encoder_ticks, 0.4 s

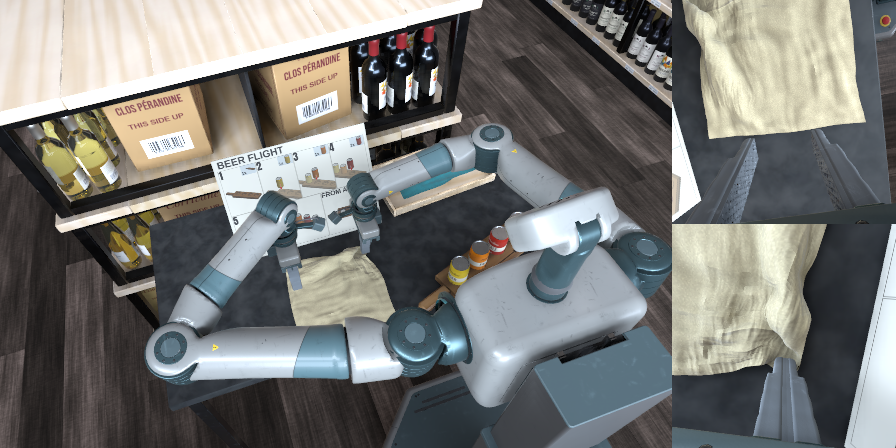R joints 86 -6 -97 86 -93 83 5, 511 180 13, 0 0 -100, 100 -5 0, 0. L joints 98 78 -87 132 99 -97 -39, 413 404 149, 0 -1 -100, -100 5 0, 58. Torso joints 689. Base. Camera -253 437 1205, 59 -14 -80, -31 -95 -7
3031,1975,949,3024,987,2995,2109,0,3165,2940,1061,3545,3173,944,1604,58,689,0,0,2048

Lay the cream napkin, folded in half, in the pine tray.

3058,1989,969,3020,1008,3013,2090,40,3165,2941,1062,3546,3173,944,1604,58,689,0,0,2048
